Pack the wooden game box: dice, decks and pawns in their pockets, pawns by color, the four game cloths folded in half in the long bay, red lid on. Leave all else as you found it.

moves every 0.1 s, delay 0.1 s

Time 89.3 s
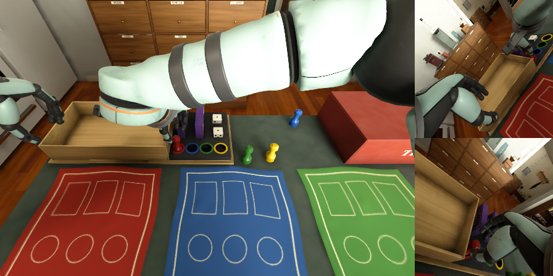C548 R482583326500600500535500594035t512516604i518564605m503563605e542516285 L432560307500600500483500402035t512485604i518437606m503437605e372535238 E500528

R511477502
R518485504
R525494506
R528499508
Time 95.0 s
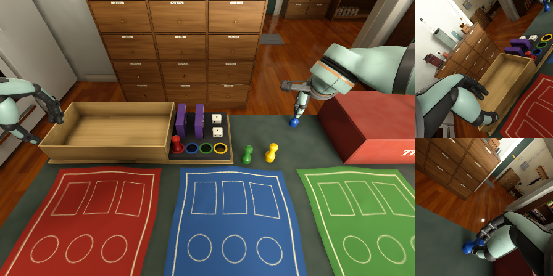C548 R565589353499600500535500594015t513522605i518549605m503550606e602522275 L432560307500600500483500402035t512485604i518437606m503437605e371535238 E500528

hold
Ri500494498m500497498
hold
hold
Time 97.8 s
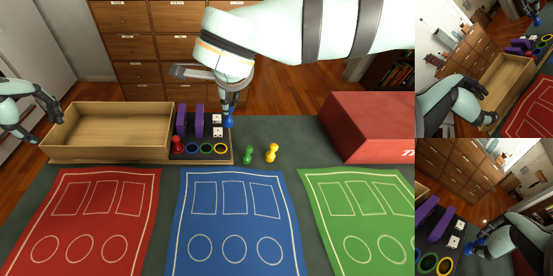C548 R511571333500600500535500594013t513524604i518549606m503551605e570507281 L432560307500600500483500402035t512485604i518437606m503437605e371535238 E500528

R470499488
R470500488
R473507489
R479516491
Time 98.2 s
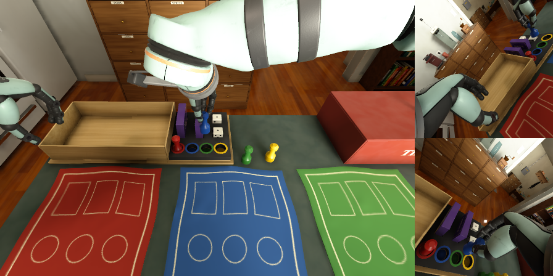C548 R497571328500600500535500594013t513524604i518549606m503551605e558507282 L432560307500600500483500402035t512485604i518437606m503437605e371535238 E500528

R489521495
R498522498
R502517498
R502509499
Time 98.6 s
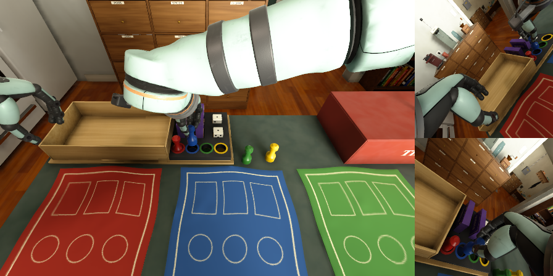C548 R491580326500600500535500594013t513524604i518549606m503551605e552512284 L432560307500600500483500402035t512485604i518437606m503437605e372535238 E500528

R501503499
hold
hold
hold
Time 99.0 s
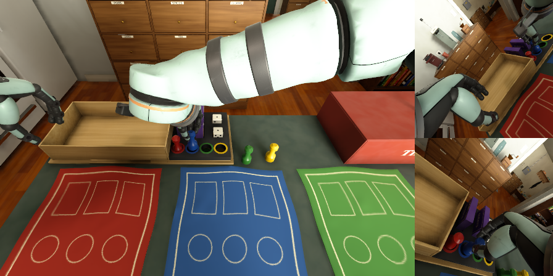C548 R491583326499600500535500594013t513524604i518549606m503551605e552513285 L432560307500600500483500402035t512485604i518437606m503437605e372535238 E500528

hold
hold
R502499499
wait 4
R500498499
R499498500
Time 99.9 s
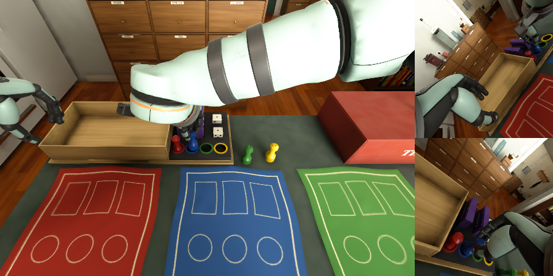C548 R491583326499600500535500594013t513524604i518549606m503551605e552513285 L432560307500600500483500402035t512485604i518437606m503437605e372535238 E500528

R499499500
R499500499
R500500499
R501501499
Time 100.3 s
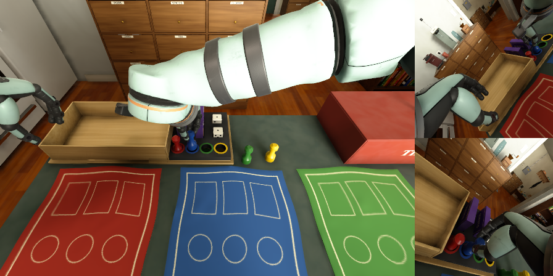C548 R490583326499600500535500594013t513524604i518549606m503551605e551513285 L432560307500600500483500402035t512485604i518437606m503437605e372535238 E500528

R501503499
R501503499
R501503499
R501503499
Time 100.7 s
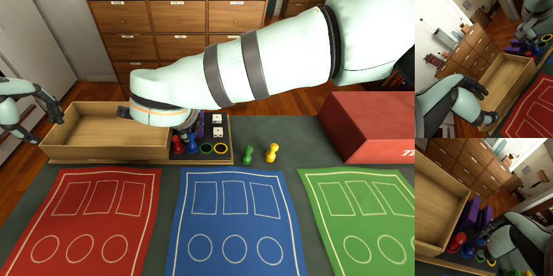C548 R490585326499600500535500594013t513524604i518549606m503551605e551514286 L432560307500600500483500402035t512485604i518437606m503437605e372535238 E500528

R501502499
hold
R501499499
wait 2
Rt500505499i500496499m500498500
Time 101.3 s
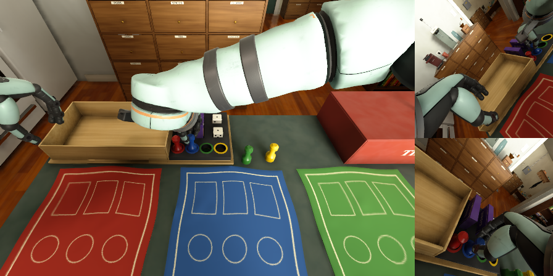C548 R490586326499600500535500594013t513524604i518549606m503551605e551515286 L432560307500600500483500402035t512485604i518437606m503437605e372535238 E500528

Rt499500500i500499500m500499500
Rt500499500i500501500m500501500
Rt500498500i500502500m500502500
Rt501498500i500503500m500503500
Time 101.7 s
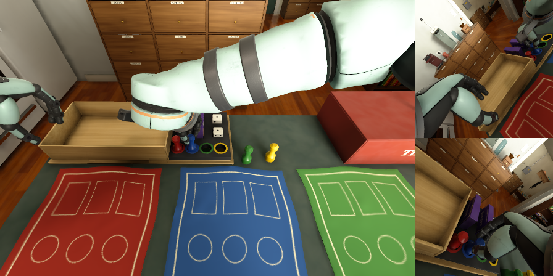C548 R490586326499600500535500594016t512523604i518550606m503551606e551515286 L432560307500600500483500402035t512485604i518437606m503437605e372535238 E500528

Rt500498500i500503500m500503500
Rt500497500i500505500m500505500
Rt500499500i500506500
Rt500501500i500505499
